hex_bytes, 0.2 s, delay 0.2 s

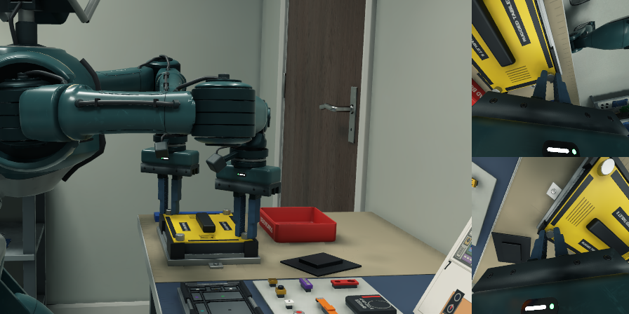R 28 314 1252, 0 100 0, -87 0 50, 15. L -127 314 1425, 1 100 1, -94 0 34, 14. Base. Camera 371, 0 14 99, 100 -3 0

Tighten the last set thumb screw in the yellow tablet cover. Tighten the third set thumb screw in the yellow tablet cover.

7FA802801801803D94EC28047FC8007F580ED95ED3800800800
